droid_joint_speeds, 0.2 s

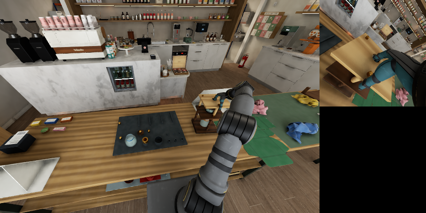R joints 40 35 -7 65 34 54 -51, 521 -333 1099, 1 3 -100, 99 -11 1, 77, tips 12 -5 105, 20 84 106, 6 85 106. Torso joints 591. Base. Head -9 41. Camera 23 145 1571, 74 -11 -66, -15 -99 0

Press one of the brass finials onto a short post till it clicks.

[-0.08, -0.11, -0.03, -0.13, -0.10, 0.19, 0.14, 0.00, 0.005, -0.005, -0.006, -0.001, 0.005, -0.007, 0.000, 0.000, 0.000, 0.000, 0.000, 0.000, 0.00, 0.00, 0.00]
